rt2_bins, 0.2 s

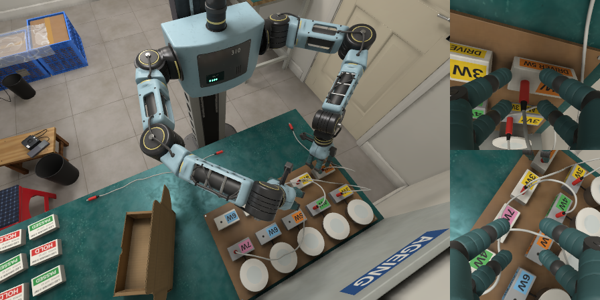R 583 -16 190, -8 58 -81, 83 49 26, 27, tips 19 -22 131, 19 22 131, -19 23 131, -19 -22 131. L 535 215 64, 35 9 -93, -26 97 0, 25, tips 19 21 131, 19 -20 131, -19 -21 131, -19 21 131. Base. Camera 665 -276 816, -41 22 -88, 44 90 2

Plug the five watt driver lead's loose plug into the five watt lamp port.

0 128 128 128 128 128 128 193 128 128 128 128 128 128 128 128 128 128 128 128 128 128 128 128 128 128 191 128 128 128 128 128 128 128 129 128 128 128 128 128 128 128
